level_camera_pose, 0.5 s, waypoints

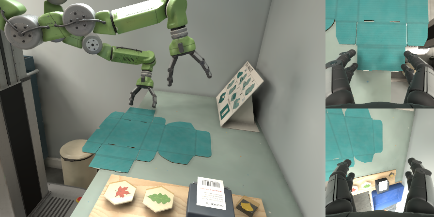R 116 250 853, 32 95 -5, 94 -32 -14, 126, tips 18 -74 147, 18 74 147, -18 74 147, -18 -74 147. L -75 517 1196, -6 88 -46, -99 1 15, 111, tips 18 64 147, 18 -64 147, -18 -64 147, -18 64 147. Base. Camera 1381, 3 41 91, 100 -7 0
R529562463532595495594468486126t500500500i500500500m500500500r500500500 L481629549494588454401501515111t500500500i500500500m500500500r500500500 B500500500

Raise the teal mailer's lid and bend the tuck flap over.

R545547472542591494590458486126 Li500499500
